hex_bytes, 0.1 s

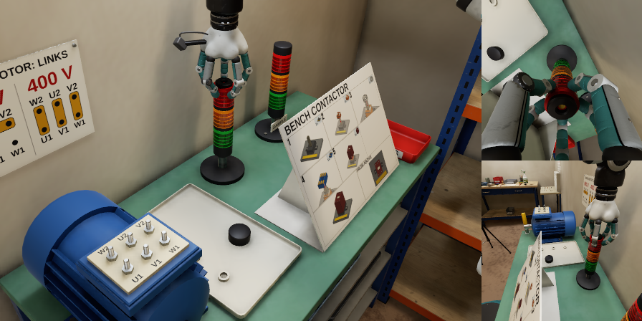R -21 487 919, 1 100 0, 59 0 81, 42, tips 0 -28 145, 27 -8 145, 18 24 145, -17 25 146, -28 -8 145. Camera 737, 2 61 80, 100 -4 0

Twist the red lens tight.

8008008007FF7FF884D37800800800800800800800800800800800800800800800
